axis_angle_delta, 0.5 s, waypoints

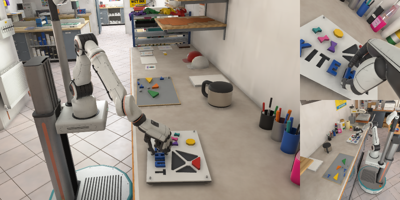R 475 -478 54, 1 -1 -100, 99 -12 1, 23, tips 23 38 177, 22 100 178, 9 64 89, -15 61 79, -31 59 72. Base. Camera 378 -1397 764, 6 90 -43, 100 -9 -4

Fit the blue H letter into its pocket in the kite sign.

position: 0.0 0.0 -0.7; gripper: 0.8; thumb: 0.1 0.9 -0.2; index: 0.1 -0.8 -0.1; middle: 0.0 0.0 0.0; ring: 0.0 0.0 -0.1; little: 0.1 0.0 0.1
base: 0.0 0.0 0.0
